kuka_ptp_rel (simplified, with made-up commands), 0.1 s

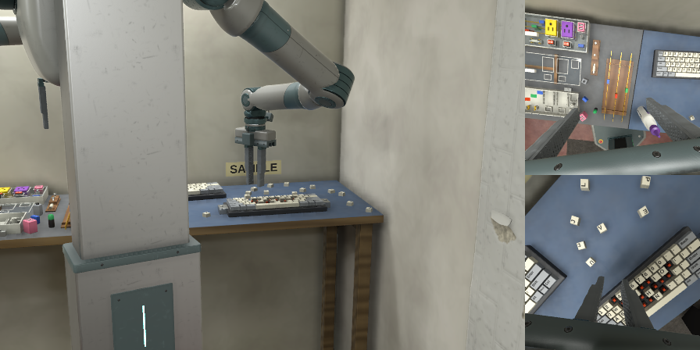R joints 1 58 -16 97 56 -82 81, 437 -540 869, -1 0 -100, -91 -41 1, 33. L joints 77 14 -87 96 77 -91 81, 569 -19 1073, 0 0 -100, 0 -100 0, 128. Torso joints 915. Base. Camera -1197 268 1334, 87 -44 -24, -45 -89 0

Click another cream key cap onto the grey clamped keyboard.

R: PTP_REL {A1 4.13, A2 -0.70, A3 -2.42, A4 -5.53, A5 0.68, A6 0.59, A7 -11.53}
